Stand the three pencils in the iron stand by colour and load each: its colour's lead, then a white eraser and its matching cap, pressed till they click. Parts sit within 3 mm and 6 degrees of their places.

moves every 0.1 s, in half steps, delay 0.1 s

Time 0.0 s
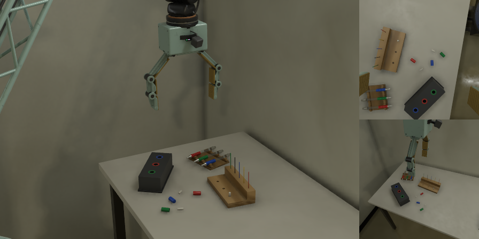C522 R498647634500600500409500459176e445495553

hold
B500495500
B500483500
B500468500
B500455500
B500449500
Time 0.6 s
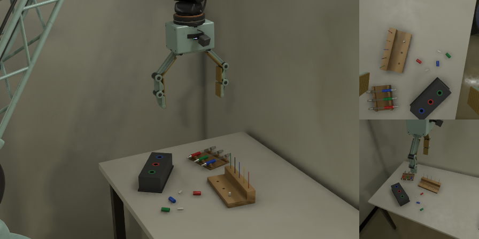C522 R505647637501600500409501459176e451495555

B500451500
B500461500
B500476501
hold
hold
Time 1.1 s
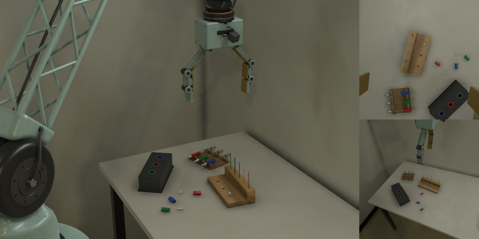C522 R524647646499600500409499459176e471495564

hold
hold
hold
hold
R500514516496514501460
R502530533493526501460
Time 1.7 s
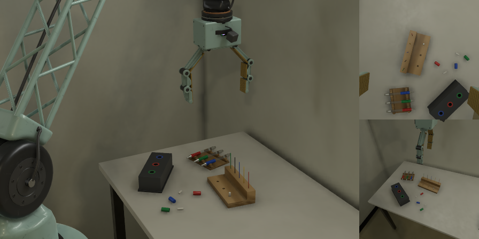C522 R523647645500600500409500459176e471495564

R504548547490534504460
R504554547490536504500
R504562550491538502460
R502566551492538499460
R505570551492536499460
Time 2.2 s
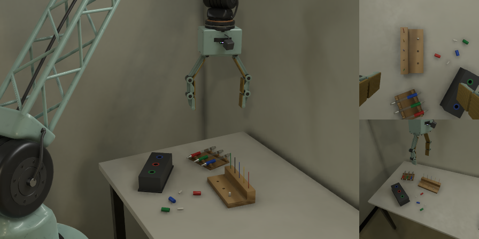C522 R524658656496600491401495487138e476510579

R505572551493536501460
R505576549493536504460
R504576547493536501460
R504576547493538501460
R501572547493538501460
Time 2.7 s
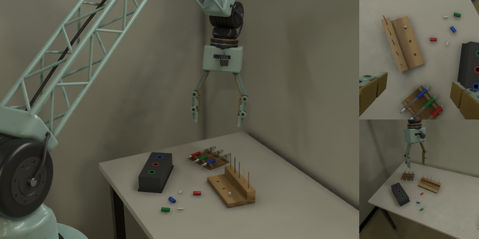C522 R525677669490598484402494521116e483533595

R504570544493536501460
R504570541493536501460
R505564539494538502460
R503558534494538502468
R505550530494538502500
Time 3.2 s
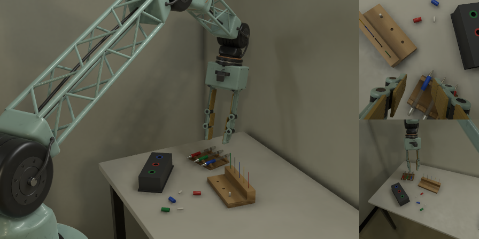C522 R526695680482596479416496553044e488560606

R502544527491536502500
R504536520491534502500
R503528516494530502500
R502524509498518501500
R500522503
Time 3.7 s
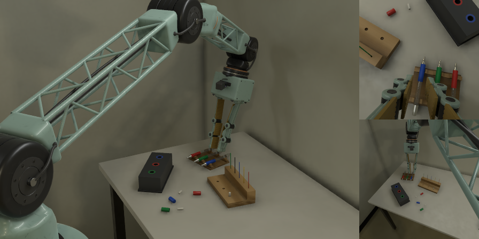C522 R527705686474594478436501577027e493580611

R500516500
hold
hold
hold
R498516501500502500500
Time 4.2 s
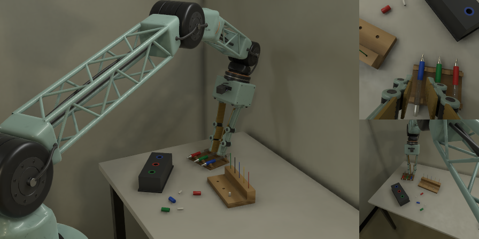C522 R527708687473594479438500579027e494583611

R498530501
R498536501
R498526501
R501518502
R501510502
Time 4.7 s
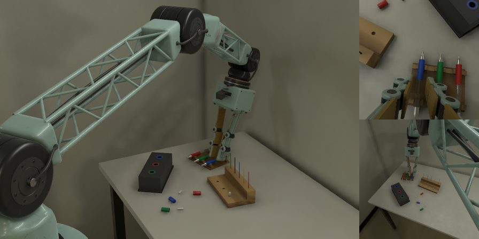C522 R527714687473594479439500579027e494587612

hold
hold
R500500500502500499473
hold
hold
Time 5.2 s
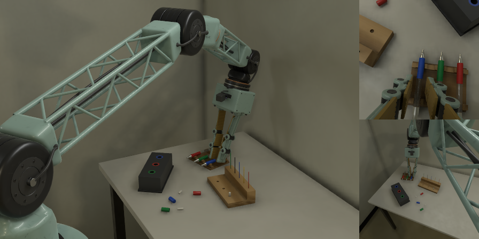C522 R527715687473594479439500579027e495587612

hold
hold
hold
hold
hold
R500486500
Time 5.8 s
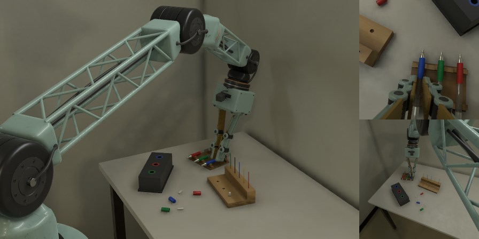C522 R527715687473594479439500579011e494587612

R499472498
R490468498502506490500
R480476496504510478500
R471474494505514466500
R465470493507514462500
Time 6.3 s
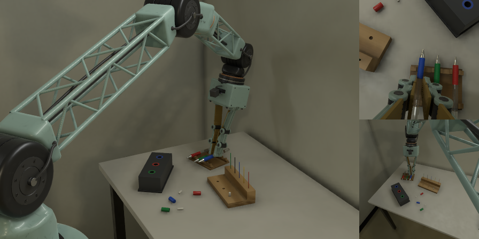C522 R524710686481597483444504582011e491575611

R461468492507514462500
R457464493507514462500
R454462493505514463500
R451460493505514463500
R448462492505514463500
